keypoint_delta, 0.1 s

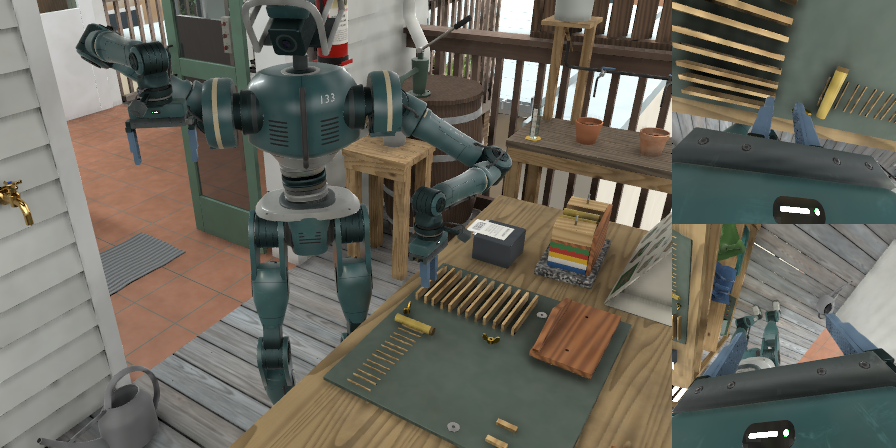R -376 476 1204, 0 100 0, -100 0 -7, 110. L 206 825 1235, 4 100 -3, -58 0 -82, 27. Base. Camera 920, -1 47 88, 100 3 0

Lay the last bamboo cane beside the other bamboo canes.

R500500500 L457511468497500502498501501
